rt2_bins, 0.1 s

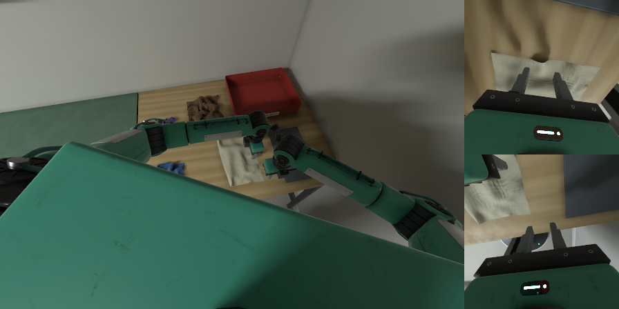R 427 -58 88, 0 0 -100, 50 -87 0, 34. L 528 59 42, -1 1 -100, -87 -50 0, 49. Base. Head 18 62. Camera 117 20 779, 44 15 -88, 31 -95 0

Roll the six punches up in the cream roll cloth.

0 128 128 128 128 128 128 176 128 127 124 128 128 128 154 128 128 128 128 128
